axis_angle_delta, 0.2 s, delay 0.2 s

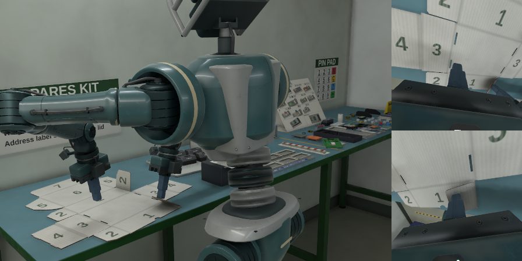R 315 -52 844, 1 30 -95, 0 -95 -30, 0. L 404 136 880, 0 -17 -99, 0 -99 17, 0. Base. Camera -562 891 1346, 60 -77 -22, -79 -61 -2

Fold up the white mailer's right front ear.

right position: 5.6 0.1 3.5; rotation: -1.00 0.00 0.06 6.6
left position: 7.7 5.9 -2.4; rotation: 1.00 -0.01 0.00 6.2
base: 0.0 0.0 0.0
